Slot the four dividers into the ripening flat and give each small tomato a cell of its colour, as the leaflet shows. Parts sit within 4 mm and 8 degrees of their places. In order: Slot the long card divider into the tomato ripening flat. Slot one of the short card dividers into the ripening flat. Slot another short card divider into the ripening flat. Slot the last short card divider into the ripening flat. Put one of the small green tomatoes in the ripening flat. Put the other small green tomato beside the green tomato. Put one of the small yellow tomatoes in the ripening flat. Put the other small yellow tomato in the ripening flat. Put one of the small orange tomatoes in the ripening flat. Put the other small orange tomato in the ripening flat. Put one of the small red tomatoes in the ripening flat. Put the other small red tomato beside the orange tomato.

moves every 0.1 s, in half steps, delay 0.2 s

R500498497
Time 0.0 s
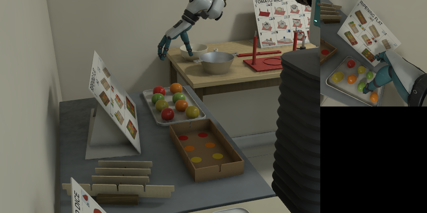C524 R516621642500600500404500473096t515488623i521606624m504606625r487607622l472604602e591530695

hold
Ri501500500r500489501l500498501
R503496498i502500500m501500500r500458494l502476507
Ri502500500m502500500r502437467l506446496
Rm502500500r503450448l507439468
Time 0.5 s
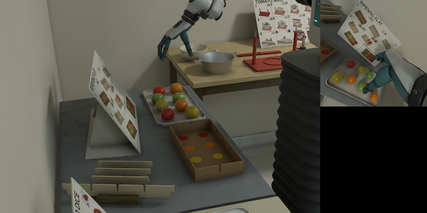C524 R516621642500600500404500473096t515488623i522605624m504606625r487590622l472597606e591530695

Rr502477457l505462455
Rl501489465
Rl500500486
Rr500500498l500502495
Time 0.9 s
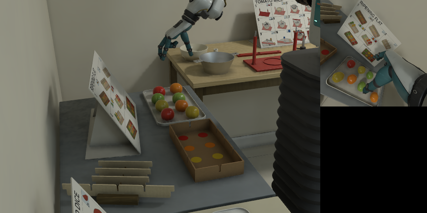C524 R516621642500600500404500474096t515488623i523606624m506606625r490539571l479538566e591530695

Rr500500498l500501497 B500500502
Rr500500498 B500499509
Rr500500498l501500499 B500499518
Rl501500499 B500498528
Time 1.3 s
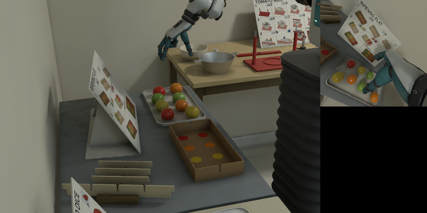C524 R516621640500600500404500472096t515488623i523606624m506606625r490539569l478539561e590530694

B501497537
Rr500501499 B501497545
B501497552
Rr500501499 B501496559
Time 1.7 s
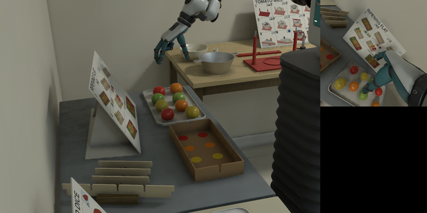C524 R511621627500600500407500463096t515488623i523606624m506606625r490539567l479539560e579530688

B501495565
B501495571
B501495576
B501495579
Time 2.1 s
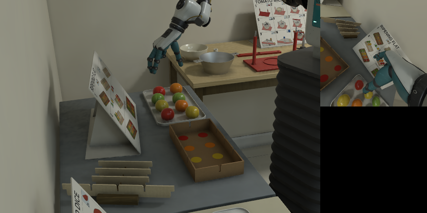C524 R505621600500600500416500445096t515488623i523606624m506606625r490540566l479539560e560530674

B501494580
B502494582
B502494582
B501495581
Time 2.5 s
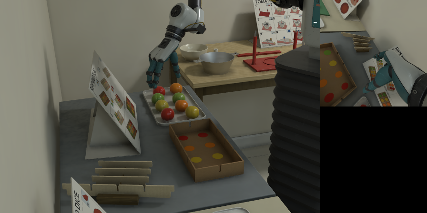C524 R506621567500600500432500427096t515488623i523606624m506606625r490540566l479539560e541530651

B501495580
B501495576
B501495572
B501495567
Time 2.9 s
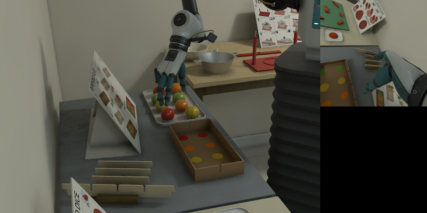C524 R514621535500600500451500413096t515488623i523606624m506606625r490540566l479539560e529530625

B501496561
B501496554
B501497547
B501497538
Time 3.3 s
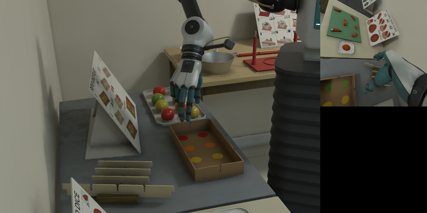C524 R525621512500600500468500405096t515488623i523606624m506606625r490540566l479539560e523530604

B500498530
B500499521
B500499512
hold
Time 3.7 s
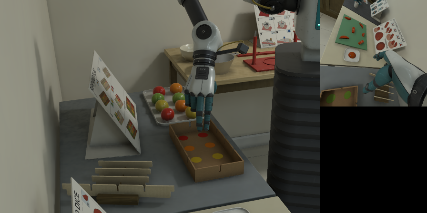C524 R533621501500600500477500403096t515488623i523606624m506606625r490540566l479539560e522530592

hold
hold
hold
hold
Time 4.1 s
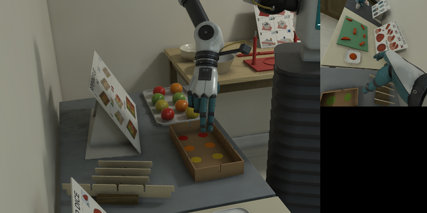C524 R534621500500600500478500402096t515488623i523606624m506606625r490540566l479539560e522530591

R487500509t500510501i500486501m500489500
R471504519497498500500t500512501i500485501m500488500
R461510524496498501500t500514501i501487500m500488500
R457512526494498502500t500512500i501489500m500488500
R457516526496496501500t500512500i500488500m500488500
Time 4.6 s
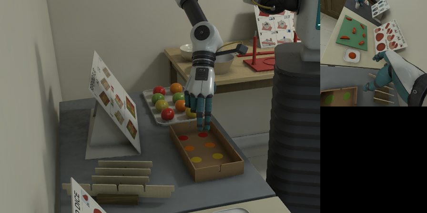C524 R529622502500600499479499402081t515498624i523592625m506596625r490540566l479539560e519538599

R461518524497496502500t500512500i500488500m500488500
R460520520498498504500t500511500i500488500m500488500
R462524516498498504500t500510500i500488500m500488500
R461528514498496504500t500509500i500488500m500488500
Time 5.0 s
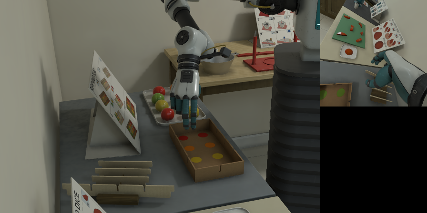C524 R520626508499600496481496402052t515513624i524578625m506581625r490540566l479539560e516557612

R460528510498496504500t500509500i500494500m500488500e520628530
R462528503498498504500t500510500i500495500m500495500
R465530496500498503500t500499500i500498500
R463530490501498504500t501510497i499492498m500494498r500500498l500500499
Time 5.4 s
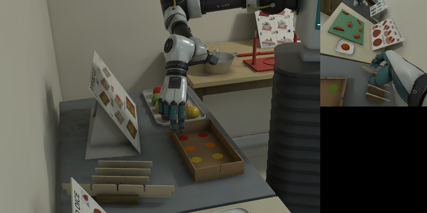C524 R511632510498600494483494402027t515524625i524565626m506566626r490540566l479539560e520581618

R462530486502496503500t500504500i500499500m500497500r500500499l500499500
R460530480t501516496i499494498m500493497r500500499l500500499
R458530476502498503500t503527490i498488496m500488495r500500497l500500497
R457530475502498503500t499497501i500503501m500502501r500500501l500500501
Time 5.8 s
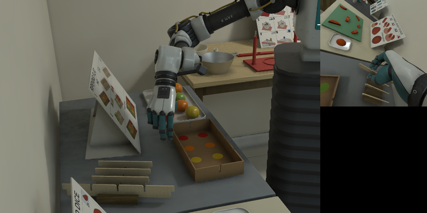C524 R503639508496600495485494401015t515532624i523561625m506562625r490540565l479539559e526600611

R455530473504498502500
R455530473504498502500t499485505r500500502l500500502
R454530472
R455528473502498503500
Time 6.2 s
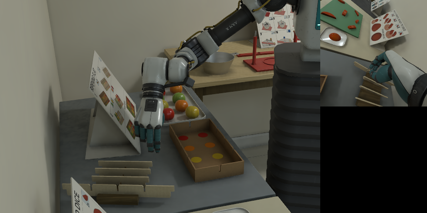C524 R493646503496600497487497401013t515534624i523562625m506562625r490540566l478539560e533610597

R457528475504498505500
R459528478
R463528483501498504500
R466528488501498504500
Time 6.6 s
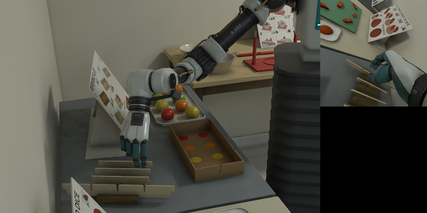C524 R484653497494600499489499401018t515530625i523563626m506563625r490540566l478539560e537611582

R468526491502498506500
R474524495502498506500
R478520497502498506500
R489512498
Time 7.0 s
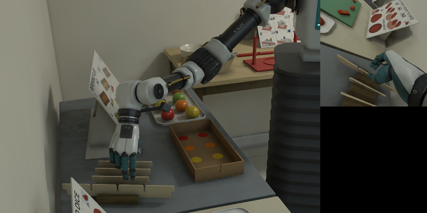C524 R476660494492600501490500400018t515530625i523563626m506563625r490540566l478539560e538608572

R498500501
hold
hold
hold
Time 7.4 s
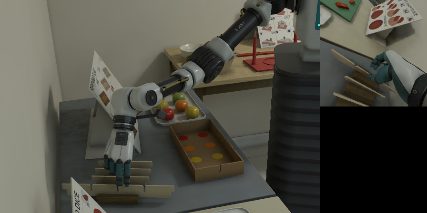C524 R473663493490600501491500400018t515530625i523563626m506563625r490540566l478539560e539606569

hold
hold
R507492502
R507490502
R505492504
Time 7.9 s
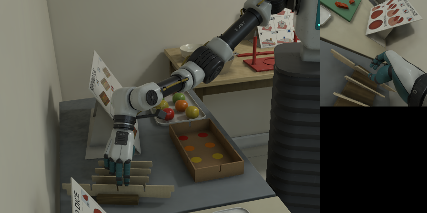C524 R474662493490599501491500400018t515530625i523563626m506563625r490540566l478539560e539607569

hold
hold
hold
R502504506
R500516507
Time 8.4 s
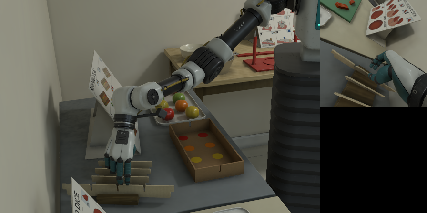C524 R474662493490599501491500400018t515530625i523563626m506563625r490540566l478539560e539607570

R500530507
R504536505t500507500i500494500m500495500
R504530502
R504518502t500507500i500493500m500495500
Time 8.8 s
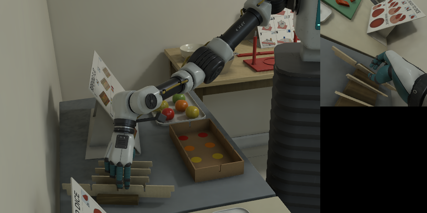C524 R473668494490600501491500400016t515531625i523562626m506562626r490540566l478539560e539606568

R504506502t500506500i500493500m500495500
Rt500505500i500493500m500495500
Rm500495500
R504494502500502500500t500504498m500499499
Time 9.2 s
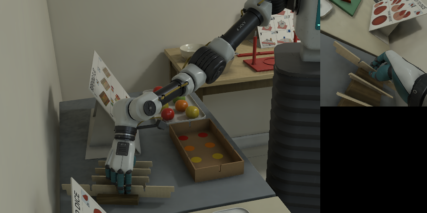C524 R473672494490599501491500400002t515538625i524555627m506556626r490540566l478539560e540605566

Rt500509497i499495498m500498498r500500499l501500499
Rt501514495i498493497m500497497r500500497l501500497
Rt501516495i498492497m500495498
Rt501515495r500500497l501500497
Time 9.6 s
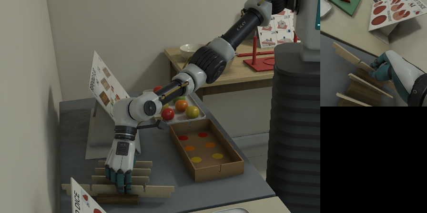C524 R473672494490600501490500400000t515539625i524553626m506554625r490540565l479539558e540605566

Rt501514495r500500497l501501498
Rl501501498
Rr500500497l500500498
R505490504
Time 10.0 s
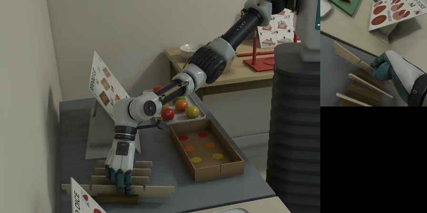C524 R473671494490600501490500400000t515540625i524554627m507555625r490540561l479540555e540606566

R505484504r500501497l500500498
R504472505
R504460505
R506450505500502500500t502513495r500501498l500501499
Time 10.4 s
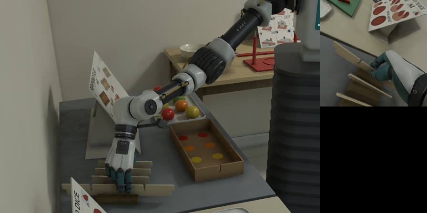C524 R473669494490600501490500400000t515540625i524554627m507555625r490540558l479540553e540607568

R515448507498506501500
R532458516498512501500
R548470524500520500500r499501499l500501499
R566480533500530500500
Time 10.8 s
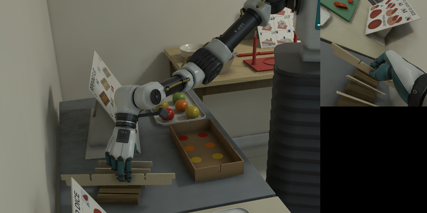C524 R476660496489599501486499401000t515540625i524553626m507555625r490541557l478541552e538611577

R576488539498534501500
R580494545498536501500
R578494549498538501500
R578494552497538500500
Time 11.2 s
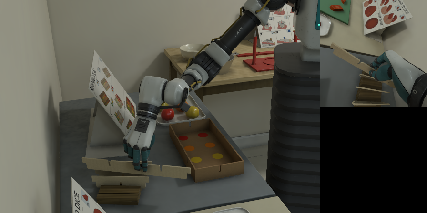C524 R490658503489599503463498407000t515539625i524553626m507555625r490542556l478542551e541619595

R575496554497538500500
R573498558498538501500
R572500561498538501500
R571500562500538500500
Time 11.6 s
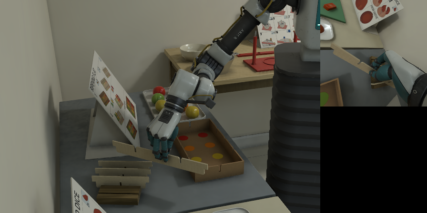C524 R505657515489599503440496420000t515539625i524553626m507555625r490542556l478542551e546624610

R569502566501538502500
R565502569501538502500
R565504571500538500500
R562504571500538500500
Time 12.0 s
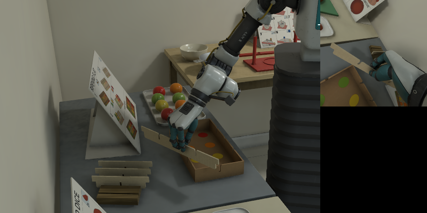C524 R519657529488599505420494440000t515539625i524553626m507555625r490542556l478542551e557630619

R558506569501538502500
R555506564501536502500
R547504557501534502500
R535504541500526500500
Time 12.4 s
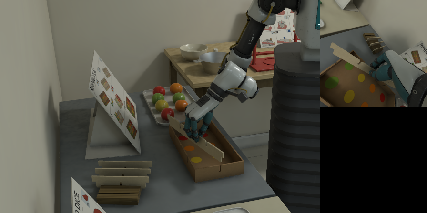C524 R531658544489599506407492463000t515539625i524553626m507555625r490542556l478542551e574636625

R523502525502518499500
R511500512502510499500
Rt503514496i498492497m499494497r500501500
R502500499
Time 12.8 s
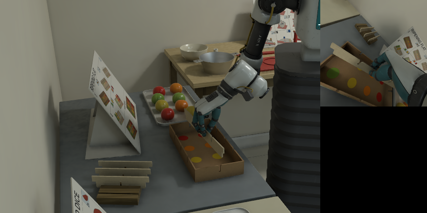C524 R536658551490599507403492477000t515539625i524553626m507555625r490542556l478542551e584638626

hold
hold
R503498498501500502500
hold
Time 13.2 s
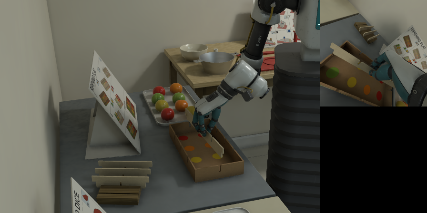C524 R536659551490599508403492477000t515539625i525553626m506555625r490543556l478542551e584638626

R502504496502506503500
R504512495502510506500
R505520494502510506500
R504526495
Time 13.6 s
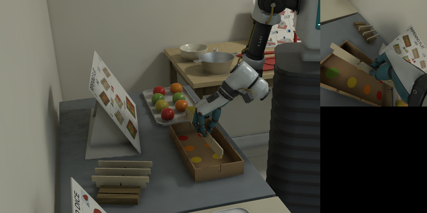C524 R536660551488599509402490481000t515539625i525553626m506555625r490543556l478542551e587640624

R500528497
R500528500
R503528500
R503528500
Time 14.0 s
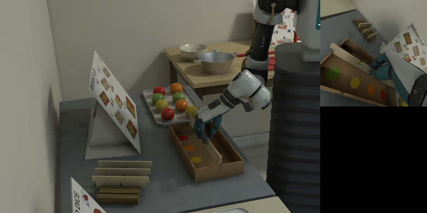C524 R536666550487599510402489483000t515539625i525553626m506555625r490543556l478542551e590640624

R503524498
R500522497
R500518497
R502514499
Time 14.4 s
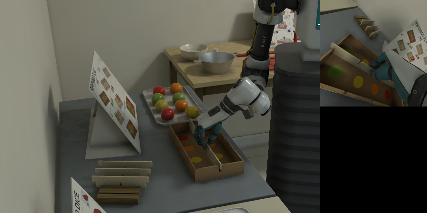C524 R536672550487599510402489483000t515539625i525553626m506555625r490543556l478542551e592640625

R502508499
hold
hold
Rt503511496i498493497m500496498
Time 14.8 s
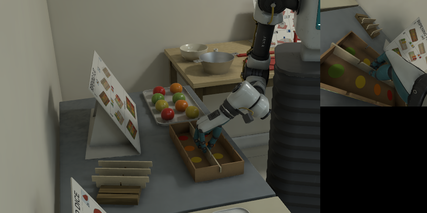C524 R536674550487599510402489483000t515539625i525553626m506555625r490543556l478542551e592640625

Rt501504499i499497499m500498499
Rt500499500i500501500m500501500
Rt500497500i500503500m500503500
Rt500495500i500505500m500505500
Rt500491499i500512499m500510500r500498503l500500502
Rt500493499i499509499m500505500r500498507l500499503
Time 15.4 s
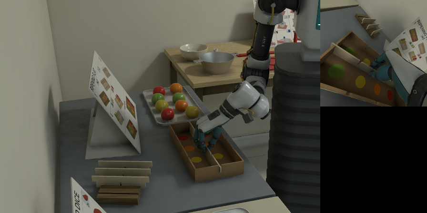C524 R536674550487599510402489483004t515537625i525555626m506557625r490543556l478542551e592640625

Rt500497500i499505500r500500505l501497504
Ri499500500r500500503l501498505
Rt500501500r500500502l500500503
Rr500500502l500500503
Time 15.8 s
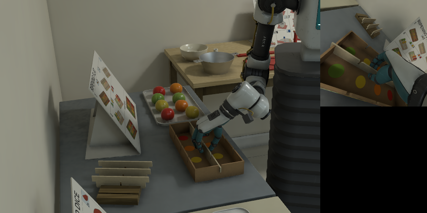C524 R536674550487599510402489483019t515530625i524564626m506563625r490541562l478540555e592640625

R502492499i500499500r500500502
R502486499r500500502
R502476499l501500501
R500464497
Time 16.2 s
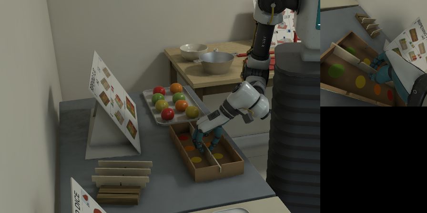C524 R536674550487599510402489483017t515531624i523563625m506563625r490541564l478539558e592640625

R497456492501498502500r500499501
R489454488501492502500t500499500i500501500m500501500
R473464477504482502500
R460478465507474502500
